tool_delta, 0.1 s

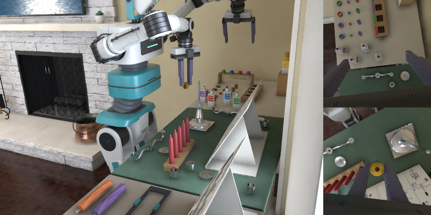R 93 384 1394, -1 100 0, 87 1 49, 31. L 404 244 1690, 17 92 36, 91 0 -42, 128. Base. Camera 1426, -2 34 94, 100 5 0

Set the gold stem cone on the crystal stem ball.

R522546487499500493490 L500500500500500500500 B500500500
